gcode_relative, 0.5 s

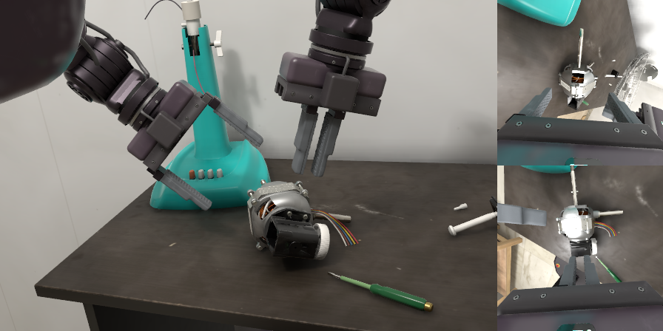R 565 -49 882, -16 28 -95, 46 -83 -32, 13. L 589 68 859, 14 -70 -70, 35 -62 70, 100. Camera -6 -212 1127, 86 36 -37, 34 -93 -11

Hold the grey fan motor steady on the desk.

T1 G91 G1 X0.7 Y1.7 Z-0.9
T2 G91 G1 X-0.4 Y-1.5 Z-2.1 A-0.3 B0.2 C0.0 S100.0
